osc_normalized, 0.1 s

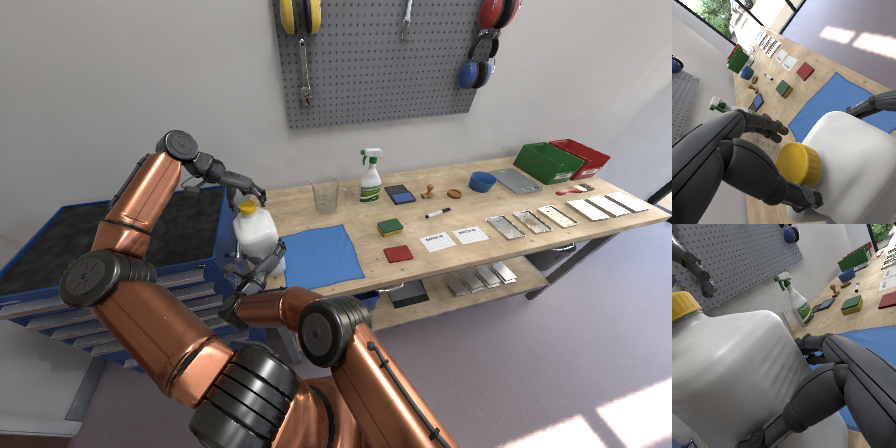R 321 478 147, 50 85 -14, 86 -51 0, 81, tips 13 -20 98, 18 97 99, 3 98 100, -11 97 99. L 354 528 272, 1 -1 -100, -75 66 -1, 69, tips 13 1 104, 20 -80 106, 5 -81 105, -8 -34 55. Camera 51 43 698, 61 37 -70, 52 -86 0

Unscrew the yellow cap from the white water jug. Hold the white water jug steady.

[0.000, 0.000, 0.000, 0.000, 0.000, 0.000, -1.00, 0.000, 0.000, 0.000, 0.000, 0.000, 0.000, 0.000, 0.000, 0.000, 0.000, 0.000, 0.000, 0.000, 0.000, 0.000, 0.000, 0.001, -0.084, -0.55, 0.000, -0.016, 0.001, 0.000, 0.011, 0.001, 0.000, 0.009, 0.000, 0.000, 0.000, 0.000]
